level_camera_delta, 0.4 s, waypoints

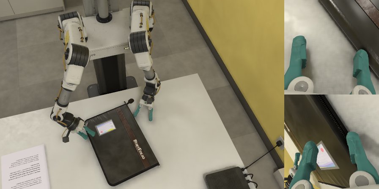R -259 1263 591, 65 72 -23, -74 67 2, 44. L 17 1289 713, -26 57 -78, -95 0 32, 72. Camera 2056, 1 83 55, 100 -1 0

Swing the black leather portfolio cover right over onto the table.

R505488503503499494500 L498500499
